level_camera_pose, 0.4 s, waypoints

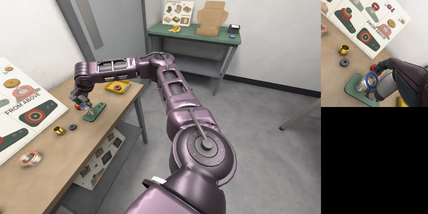R -351 394 371, 0 100 0, -94 0 35, 40, tips 13 12 104, 20 65 105, 5 64 105, -9 36 47, -18 35 43. Base. Camera 475, 0 74 67, 100 0 0
R412599343500600500406500535040t500500500i500500500m500500500r500500500l500500500 B500500500

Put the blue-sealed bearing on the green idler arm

R412606344500600500406500535025t502524495i499489498m500488497r500499500
